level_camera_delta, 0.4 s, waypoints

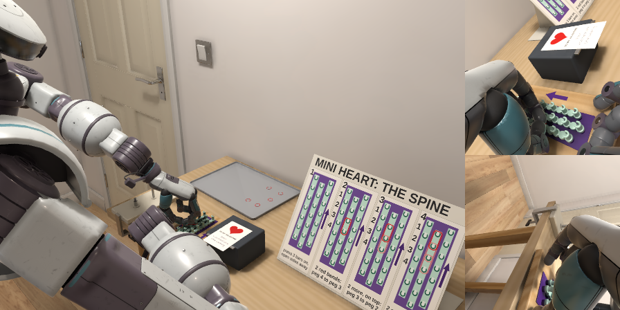R -219 800 1104, 42 75 51, -73 -6 68, 43, tips 13 16 151, 21 103 153, 9 54 93. L -181 790 1177, 5 100 -7, -100 4 -7, 0, tips 22 -51 133, 28 -63 135, 9 -56 79. Camera 832, -2 44 90, 100 5 0

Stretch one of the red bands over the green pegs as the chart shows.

R502514501498500501503t512497501i503501501m500500500 L501502506501465500501t505482490i503515490m500500501
